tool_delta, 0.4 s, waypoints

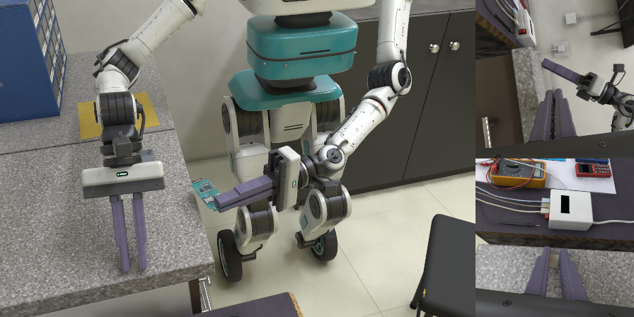R -178 564 475, 11 82 -57, -98 0 -18, 16. L -32 545 601, -86 0 -50, 0 -100 0, 3. Camera 581, 0 59 81, 100 1 0

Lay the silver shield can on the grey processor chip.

R511494477500499499497 L500500501500500500497
